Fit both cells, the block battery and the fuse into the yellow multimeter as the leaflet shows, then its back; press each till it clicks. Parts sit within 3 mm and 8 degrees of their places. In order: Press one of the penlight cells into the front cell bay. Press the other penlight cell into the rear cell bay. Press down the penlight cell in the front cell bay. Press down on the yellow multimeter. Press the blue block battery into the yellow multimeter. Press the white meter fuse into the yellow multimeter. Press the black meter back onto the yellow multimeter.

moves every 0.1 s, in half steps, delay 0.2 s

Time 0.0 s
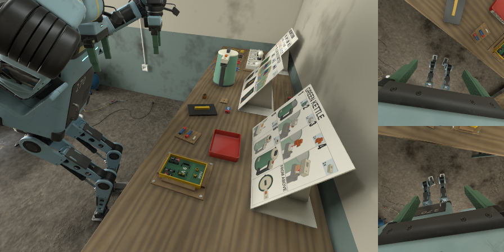C538 R430559404500600500504500400110e439521331 L467562462500600500505500400110e446527532

hold
B501498498
B503494494
B506489488
B510483482
B513478476
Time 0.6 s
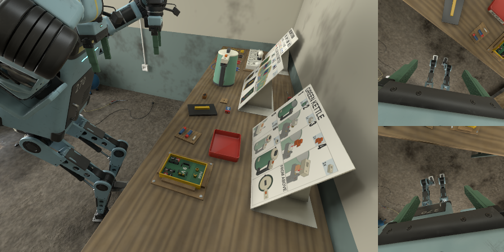C538 R430559402500600500503500400110e439521329 L468562459500600500504500400110e447527531

B515473471
B517469467
B518467464
B519465462
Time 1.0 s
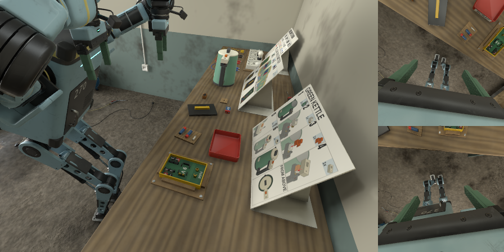C538 R434559387500600500495500400110e437521315 L476562441500600500496500400110e459527515

B519464461
B519464462
B519465463
B518466464
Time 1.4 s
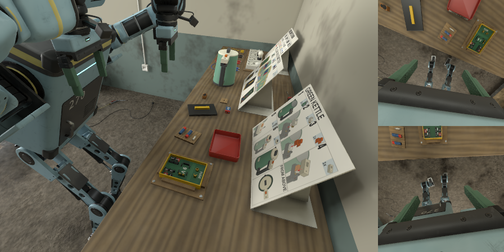C538 R436559363500600500483500401110e430521292 L484562412500600500485500401110e476527489

B516469467
B515473470
B513478475
B510482481
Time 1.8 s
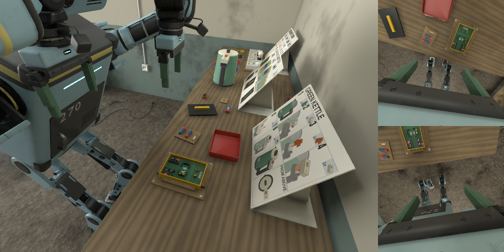C538 R436559341500600500473500404110e422521271 L489562385500600501474501403110e489527461

B507487487
B504493492
hold
hold
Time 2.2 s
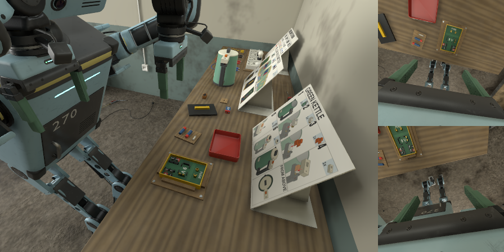C538 R435559330500600500468500405110e417521259 L490562371500600501469501405110e495527445

hold
hold
hold
hold
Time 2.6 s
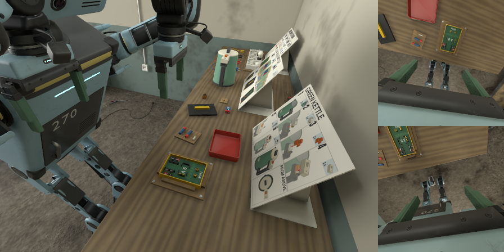C538 R434559331500600500468500405110e416521259 L490562371500600500469500405110e495527444

hold
L500506504500504500460
L503516510500512500460e498498516
L511538523500532500460e500506534
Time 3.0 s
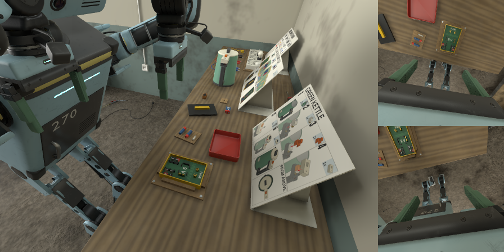C538 R434559331500600500468500405110e416521259 L490562371500600500469500405110e495527444

L518560539500554500460e509534544
L522588555500574500460e515562559
L527606565500588500460e512578572
L500500500500500500471
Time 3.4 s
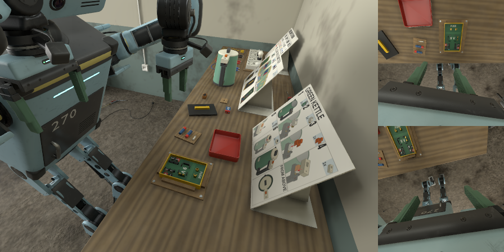C538 R434559331500600500468500405110e416521259 L492573377500600500441500419058e496531450

hold
hold
hold
hold
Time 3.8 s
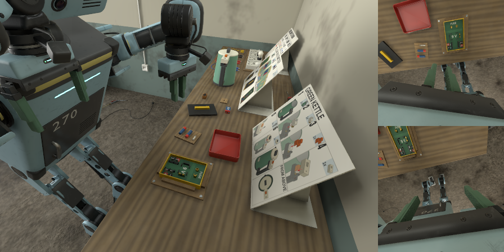C538 R434559330500600500468500405110e416521259 L493576379500600501434500424022e497535454

hold
R500500494
R504500484
R514500467 L501506503500504500500
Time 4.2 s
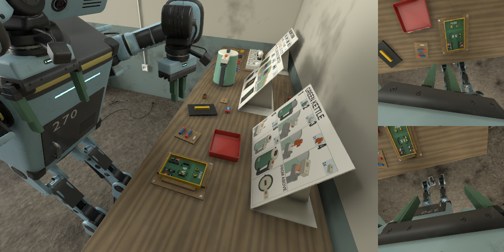C538 R435559331500600500468500405110e416521259 L493576379500600500435500424022e497535454

R524500445 L505516510500512500500
R536502419e459538460 L511538523500532500500
R543504401e450544456 L516562538500552500500
R546514393e449550458 L521586553500574500500
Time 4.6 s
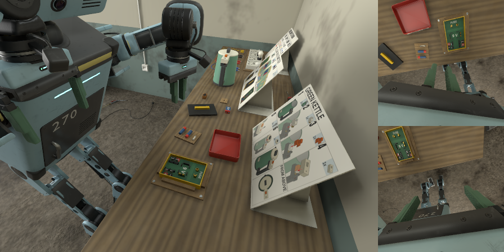C538 R438559321500600500468500405110e413526254 L494578381500600500429500429022e497536455

R546526393e447546464 L526604563500588500500
R540536404e450534473 L530612569500594500500
R532542424499500497500e461532479 L528612570500594500500
R522538451e477526487 L524610562500586500500
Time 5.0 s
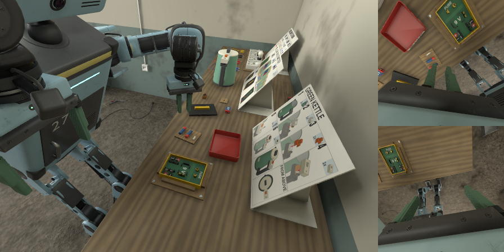C538 R447564298499600501467500405110e402535246 L499598393500600500402500479022e497549467

R512532473e488518493 L521608553501574498500e478544547
R504520489 L514594537501552498500
R501508498 L508570520500528500500
L504544508500512500500
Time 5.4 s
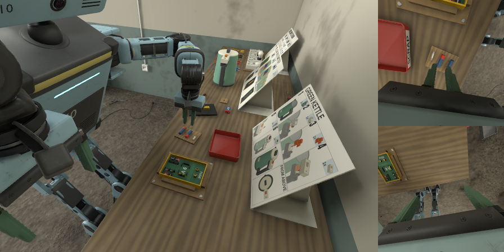C538 R451571289500600500468500405110e396541243 L503622405500600500408500538022e493561480

L501522503
hold
R500500500
hold
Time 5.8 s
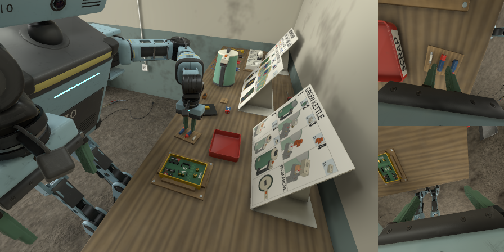C538 R451572289500600500468500405110e396542242 L504631407500600500411500546022e491566482

hold
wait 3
L499508497500504500500
L499514497500506500500
L497520497500506500500
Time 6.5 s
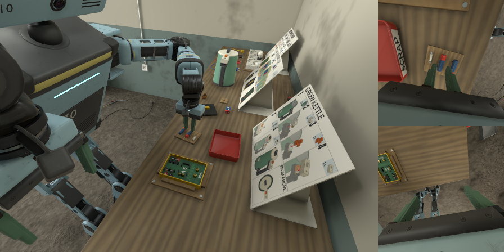C538 R451572289500600500468500405110e396542242 L504630407500600500411500546022e491566482

L498522495498506499500
L499522497
L500516500500502500500
L500510500
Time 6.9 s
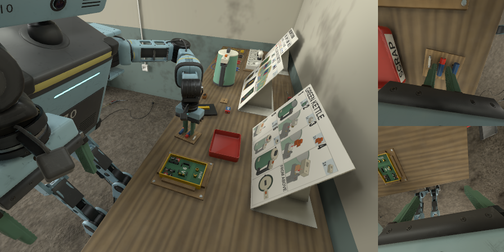C538 R451572289500600500468500405110e396542242 L503635406500600499413500550022e492568481

L500506500
hold
hold
L500500500500500500478
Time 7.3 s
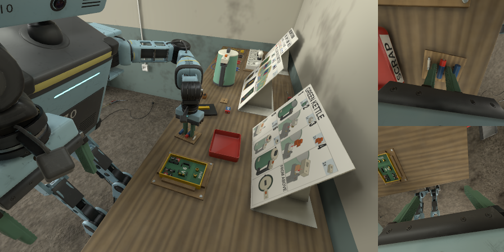C538 R451572289500600500468500405110e396542242 L503637406500600500414500551022e492569481

hold
hold
hold
hold
hold
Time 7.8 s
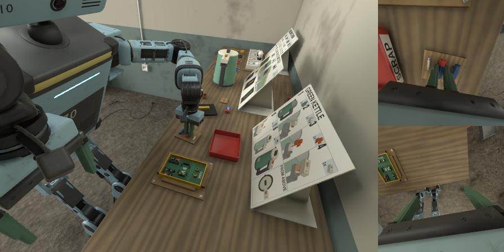C538 R451572289500600500468500405110e396542242 L504637406500600500414500551013e492569481

L500492500
L498480499
L498458495
L494442487501498503500e508470490
L486446463502496507500
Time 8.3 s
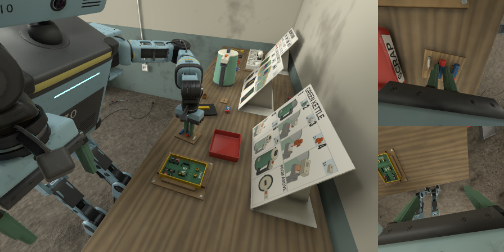C538 R451572289500600500468500405110e396542242 L503635406500600499414500551013e492568481

L478462439503492514500
L469480410506490519500
L460494389504488523500e536506385
L454502381506486524500e528510376
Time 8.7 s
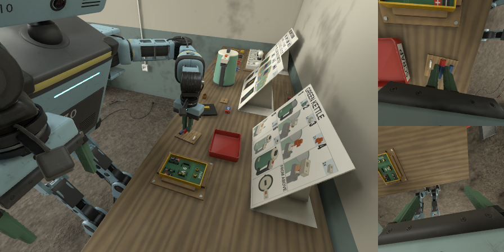C538 R451572289501600500467500405110e396542242 L500624398494600501412495548013e495564474

L458506382506486524500e518514377
L462512394505488521500e507520389
L467516411504490518500e498524406
L477520440504492512500e496520437
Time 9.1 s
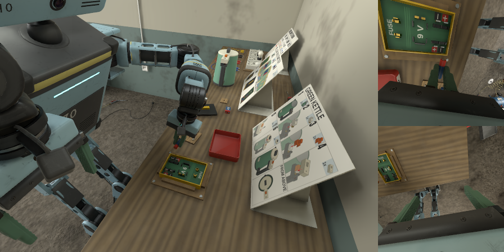C538 R451572288500600500467500405110e396541242 L490624371474597505411474537013e502567441

L488520468502496507500
L496512488
L499506497
hold
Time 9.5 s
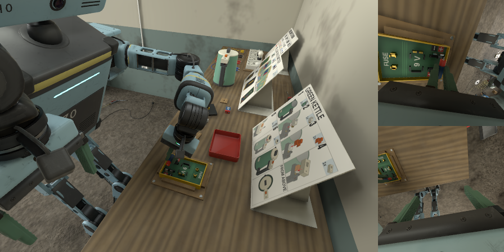C538 R451572288500600500468500405110e396542242 L486628359466594507412466532013e501570432

L500502500
hold
hold
hold
L500502500
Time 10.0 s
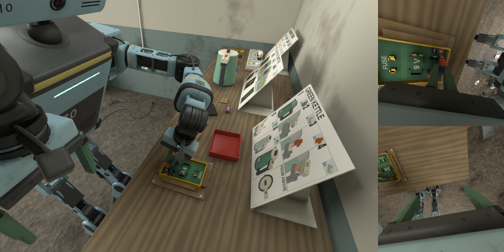C538 R451572289500600500468500405110e396542242 L486629359466594506412466532013e501571432

L499504502
L497506503
L497508503500498500500
L499508502
L502508501502500501500
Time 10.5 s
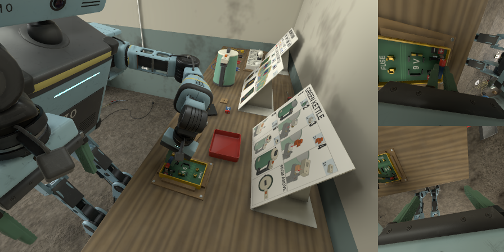C538 R451572289500600500468500405110e396542242 L485630359466594506412466532013e501571432

L501506503504500500500
L499504502505500498500
L501504503505500498500
L500508500507500498500
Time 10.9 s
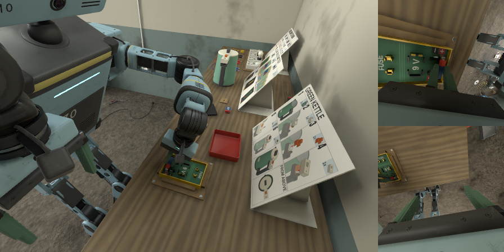C538 R451572289500600500467500405110e396542242 L486631360466594508411466531013e500572432

L500514500
L500518500
L500522500
L500522500
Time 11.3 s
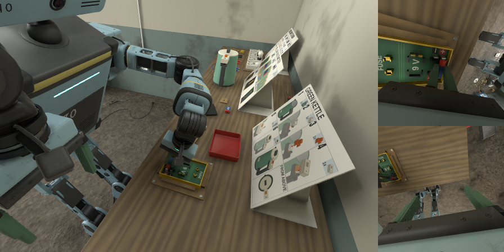C538 R451572289501600500468500405110e396542242 L486632360467594511411465530013e500572430

hold
hold
L500512500
L500506500
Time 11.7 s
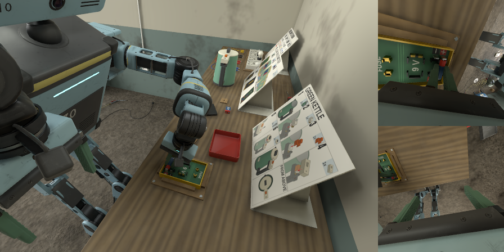C538 R451572289501600500468500405110e396542242 L486633360467594511411465530013e500573430

R503500499 L500502500
hold
hold
hold
L501502498500500500510
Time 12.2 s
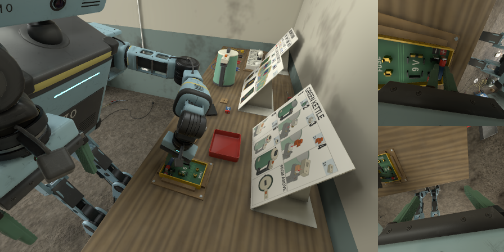C538 R451572289501600500467500405110e396542242 L486633360467594511411465530013e500573430

L501502498500500500505
hold
L500500500
hold
hold
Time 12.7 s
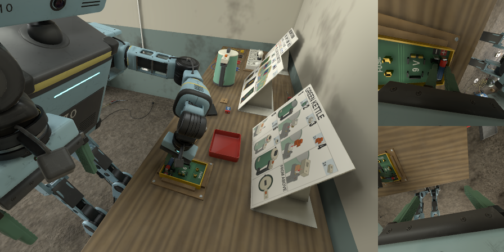C538 R451572288500600500468500405110e396542242 L486633360467594511411465530018e500573430

L502488501
L504476500
L505460504499500497500e504472506
L507450515499502497500
L510460542496504492500
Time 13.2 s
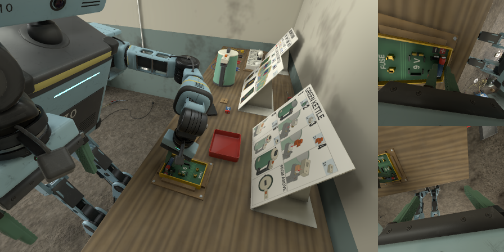C538 R451572289500600500468500405110e396542242 L486630360467594511411466530018e500571430

L514480571493508489504
L518492601491510484500
L522500619491512479500e490484633
L521504627491514478500e476484640
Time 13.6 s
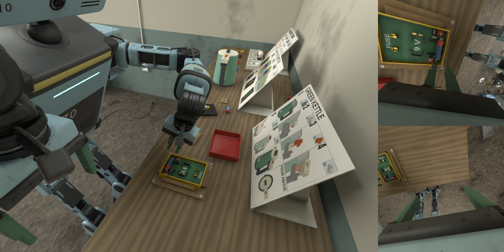C538 R451572288501600500468500405110e396542242 L489623372475596508410474535022e502566440

L521506627492514480500e462492637
L521514616494512481500e453498628
L519522599494510483500e449504605
L513526569496508488500e459508570
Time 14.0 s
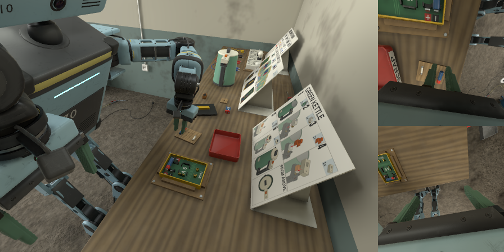C538 R451572289501600500468500405110e396542242 L494623399492600503411491545022e497563470

L507524539498504493500e475506538
L503516516
L500508504
hold
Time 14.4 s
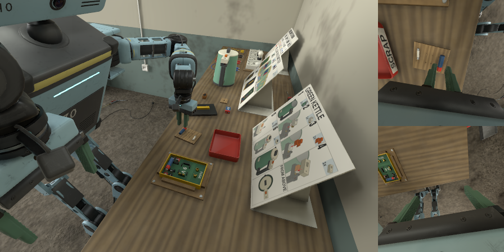C538 R451572289501600500468500405110e395542242 L496628412500600500413500549022e488565487

hold
hold
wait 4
L500506500
L501512498
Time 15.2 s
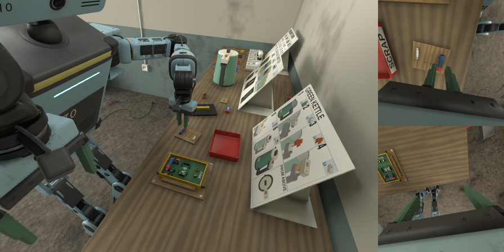C538 R451572289500600500468500405110e396542242 L496629412500600500413500549022e488565488

L503518499500502500500
L502522501
L500524500
L500522500
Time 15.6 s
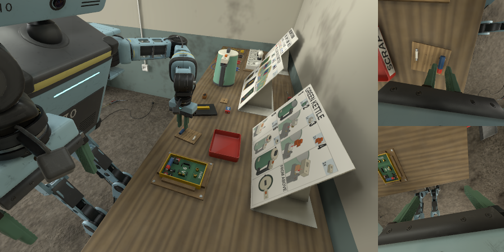C538 R451572288500600500468500405110e396542242 L497632412500600500413500550022e488566487

L502516501
L502512501
hold
L498502499
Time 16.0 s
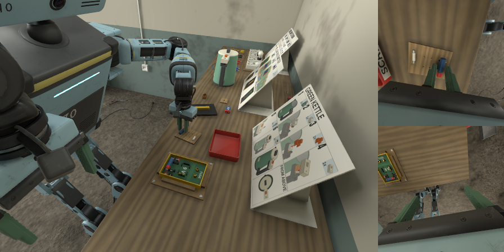C538 R451572289500600500468500405110e396542242 L497636412500600500413500550022e488568487

L498502499500500500478
hold
hold
hold
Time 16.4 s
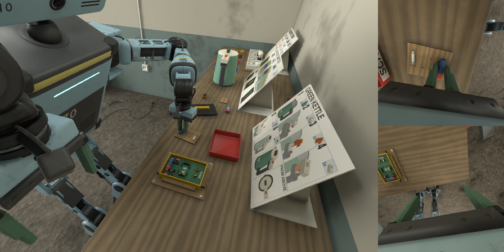C538 R451572289500600500468500405110e396542242 L496637412500600500413500550013e488569487

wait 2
L500490500
L501476498
L500454494501500503500
L498438482502498505500
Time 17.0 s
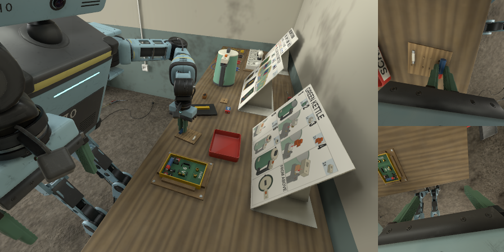C538 R451572289500600500468500405110e396542242 L496635412500600500413500550013e488568487

L493444455507494511500
L489462426509492521500e548482411
L487480397513488528500e554492375
L487494380516486531500e549504356
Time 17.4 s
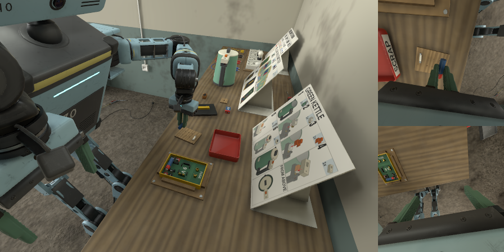C538 R451572289501600500468500405110e396542242 L495624405493600503412493547013e491564482

L484500370517486534500e535514342
L484502370518486532500e517518342
L484510381517488530500e501524351
L486520399516490525500e487528372
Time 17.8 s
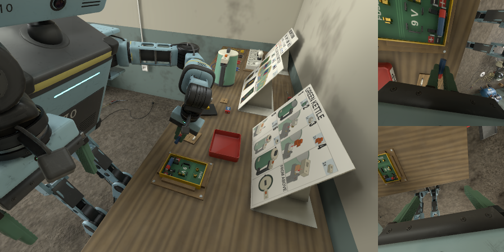C538 R451572288500600500467500405110e396542242 L492622379468594514413465536013e501565452

L491522431511492517500
L497524461505496508500
L501518485501498503500
hold
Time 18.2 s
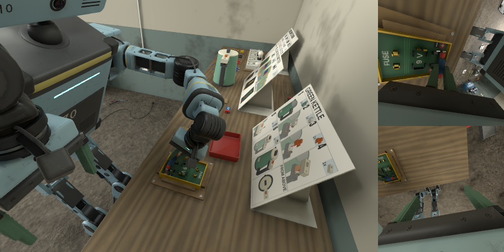C538 R451572288500600500468500405110e396542242 L490627360452585521419448525013e499570423

L502504501
hold
L500500500
hold
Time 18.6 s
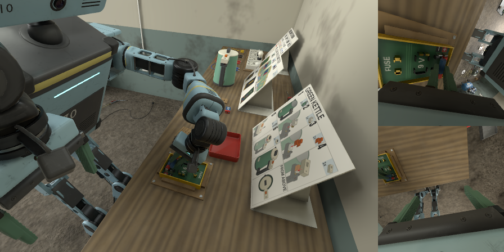C538 R451572289501600500468500405110e396542242 L490628359451585521419447525013e499571421

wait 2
L500502500
L500506500
L501510503
L501512503
L500510500
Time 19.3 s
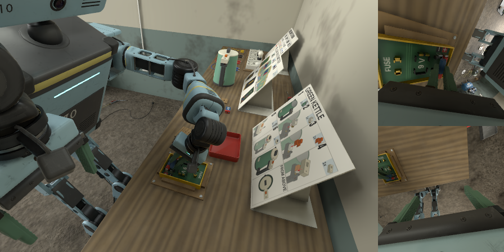C538 R451572289500600500468500405110e396542242 L490629359451585521419447525013e498572421

L499508497
L499504497497502501500
L499504497495502502500
L500506500493500502500
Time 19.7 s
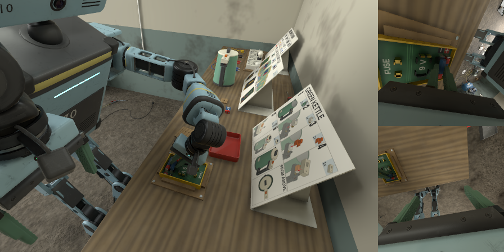C538 R451572289500600500467500405110e396542242 L490631359451585521419447525013e498573421

L500508500493500502500
L500512500
L502518501
L501522503
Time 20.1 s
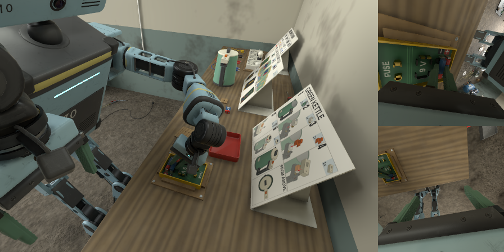C538 R451572289501600500468500405110e396542242 L490632358450585518420447528013e498574422

L501524503
L501520503
hold
L501512503
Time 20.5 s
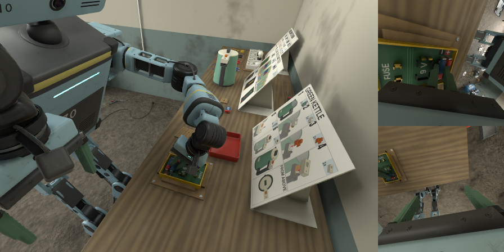C538 R451572289501600500468500405110e396542242 L490633358449584517421446528013e498575422

L501504503
L499502502
L500500500
hold
